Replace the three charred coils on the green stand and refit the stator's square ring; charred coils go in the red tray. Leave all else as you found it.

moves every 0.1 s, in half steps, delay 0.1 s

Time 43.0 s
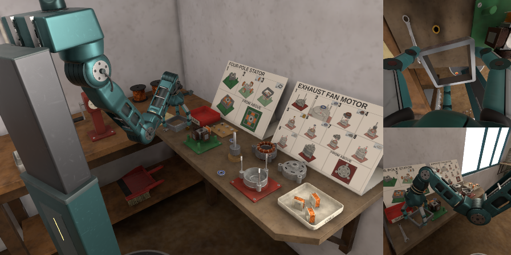C529 R469667564500600500502500400115t500433653i556532654m444533654e439638494

R496560501i467477496m533477496
R499538498i467477496m533477496
R501518497i467477496m533477496
R501508497i467477496m533476496
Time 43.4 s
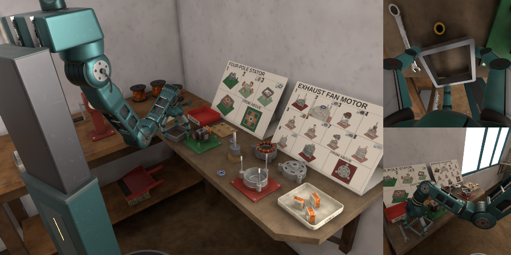C529 R468679564499600500504500400115t500433653i556532654m444533654e437640491

R502502499i467477496m533476496
Ri467477496m533476496
Ri467477496m533476496
Ri467476496m533476496
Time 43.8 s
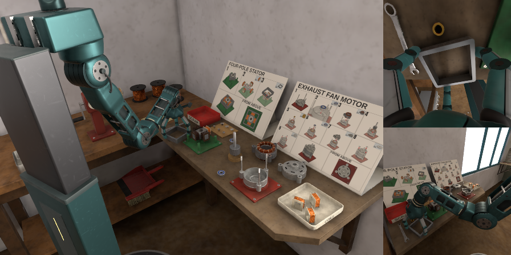C529 R468679564500600500504500400115t500433653i556532653m444533654e438640491

R499502498t500520501i475482499m525482499
R499500498t500507501i492494501m509494501
Rt500499500i501500500m499500500
R500498500t500499500i501501500m499501500
R500496500t500499500i501501500m499501500
R500488500t500499500i501501500m498501500
R500482500t500498500i503501500m497501500
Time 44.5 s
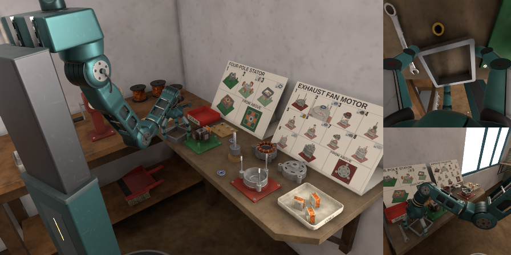C529 R468679564499600500504500400120t500430653i559534653m441534653e438640491

R500478500t500498500m498501500
R500478500t500497500
R500484500t500499499m499501499
Ri501501499
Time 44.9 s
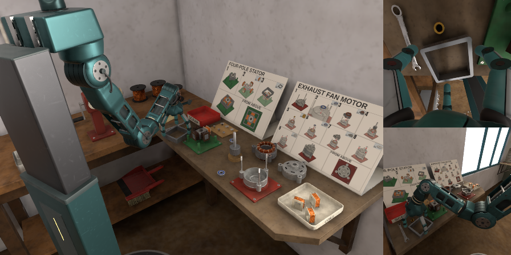C529 R468674564500600501504501400126t500427653i561535654m439535654e438639492

Rm498501499
hold
Rt500504500i499499500m502499500
R500496500t500510500i494496500m507496500
R502490499t500512500i490494500m510494500
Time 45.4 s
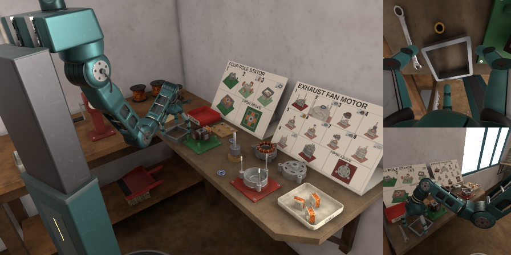C529 R468674564499600501504501400124t500430652i561535653m439535653e438639492

R504480499t500509500i490494500m510494500
R505472496499500498500t500506500i490494500m510494500
R510464493500504494500t500504500i490494500m510494500
R513462489500508487500t500505500i490494500m510494500
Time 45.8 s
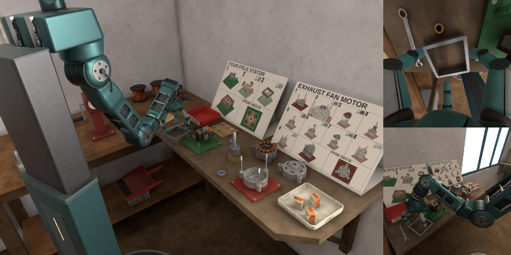C529 R469668563501600501503501400094t500442652i547527653m453527653e439639493

R517462486498512482500t500507500i490494500m510494500
R522466483497516478500t500508500i490494500m510494500
R529472480494520475500t500509500i489494500m510494500
R533476479492522473500t500512500i495497500m504497500
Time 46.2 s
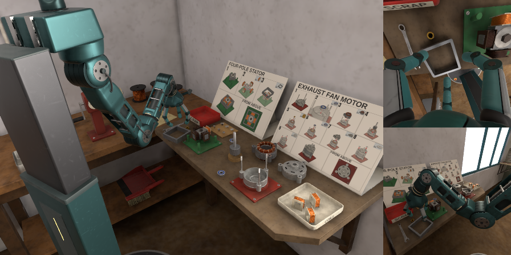C529 R474661559517599498492499400069t500451652i534520653m466520653e437639493

R537480478487524473500t500512500i495497500m505497500
R538486475481526473500t500508500i499499500m501499500
R538494475476528476500t500505499i489493497m511494497
R539496477472526479500t500502500i499499500m502499500
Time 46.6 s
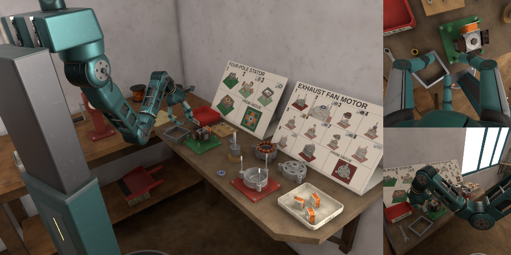C529 R483658554533593481472490404052t500463652i528516652m471517652e436638497

R540498479471524482500t500504499i496498499m504498499
R538500480470522484500t500502500i504502501m497502501
R534502481473520488500
R530502482476516491500
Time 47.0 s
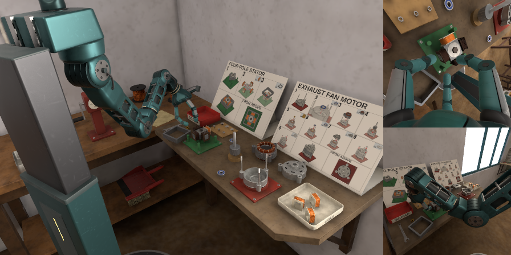C529 R491658549537582457455475414049t500466652i528516652m472516652e438634503

R525506486481512493500
R518512490486508496500
R511520494491506497500
R505524496495504497500
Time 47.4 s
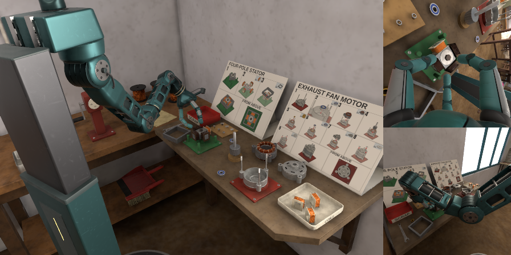C529 R495659546536576446449468421051t500466652i529517652m471517652e440632506

R502524499497502499500
R500520500
R500514500
R500510500
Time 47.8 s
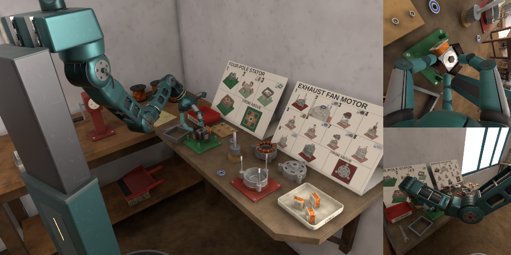C529 R495664546536574443447467422051t500466652i529517652m471517652e440632506

R500508500
R500506500
R500504500
hold
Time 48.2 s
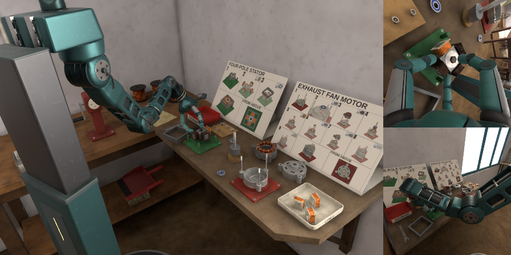C529 R495665546536574444447467422051t500466652i529517652m471517652e440632505

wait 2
Rt500504500i496498500m504498500
Rt500509500
Rt500504500i496498500m504498500
Rt500504500i496498500m504498500
